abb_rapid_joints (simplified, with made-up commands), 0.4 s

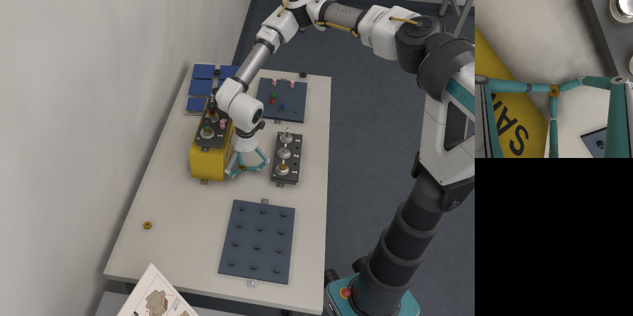R joints 66 74 -97 102 -108 65 124, 389 -394 -20, 0 -7 -100, 1 100 -7, 18, tips 0 -14 166, 14 8 167, -14 7 167. Torso joints 478. Base. Camera 743 461 1063, -25 -63 -74, -94 35 2
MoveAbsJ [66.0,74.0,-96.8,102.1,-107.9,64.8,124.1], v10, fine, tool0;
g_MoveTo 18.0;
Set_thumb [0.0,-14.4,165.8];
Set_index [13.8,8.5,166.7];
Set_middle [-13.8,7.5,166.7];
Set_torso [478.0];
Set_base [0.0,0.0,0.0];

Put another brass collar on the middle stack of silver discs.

MoveAbsJ [69.6,80.8,-94.1,110.8,-105.9,69.4,108.6], v150, fine, tool0;
g_MoveTo 1.9;
Set_thumb [0.0,-9.2,163.5];
Set_index [6.1,3.7,163.0];
Set_middle [-6.3,3.8,163.0];
